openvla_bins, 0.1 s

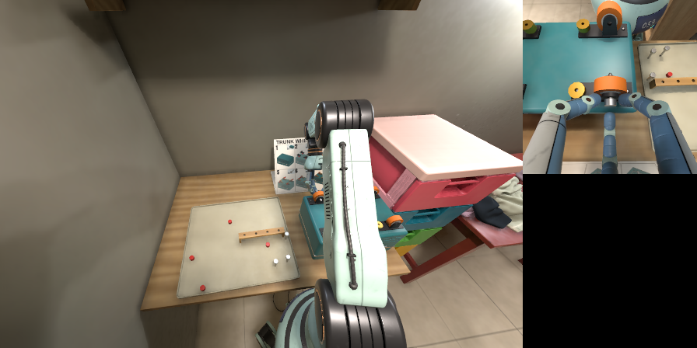R 236 70 744, 8 99 10, -90 3 43, 27, tips 0 -23 147, 20 12 147, -16 9 145. Base. Camera 757, 0 -72 -69

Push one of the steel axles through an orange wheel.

128 127 129 128 128 128 51 128 128 128 128 128 128 128 128 128 128 128 128
